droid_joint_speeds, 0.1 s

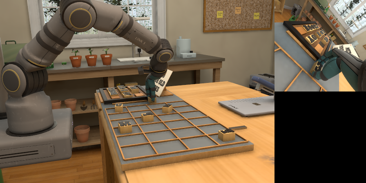R joints 34 42 49 94 8 53 -90, 486 123 41, 0 0 -100, 0 100 0, 29, tips 12 18 105, 18 60 106, 4 61 105. Torso joints 533. Base. Camera 224 -803 297, 21 95 -23, 97 -23 -4

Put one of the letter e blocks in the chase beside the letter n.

[0.05, -0.19, 0.09, -0.11, 0.07, 0.25, 0.10, 0.82, 0.000, 0.000, 0.000, 0.000, 0.000, 0.000, 0.000, 0.000, 0.000, 0.000, 0.000, 0.000, 0.00]
